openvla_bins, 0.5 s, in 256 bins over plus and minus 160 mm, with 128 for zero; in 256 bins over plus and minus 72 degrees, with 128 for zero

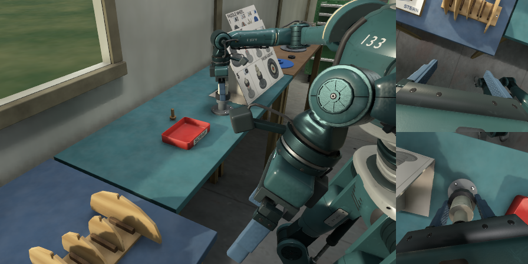R 96 -147 1166, 8 86 50, -8 51 -86, 58. L 71 123 415, -40 77 50, 37 -36 86, 110. Base. Camera 538, -1 -86 -51

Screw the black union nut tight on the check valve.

129 128 128 128 212 177 111 128 128 128 128 128 128 255 128 128 128
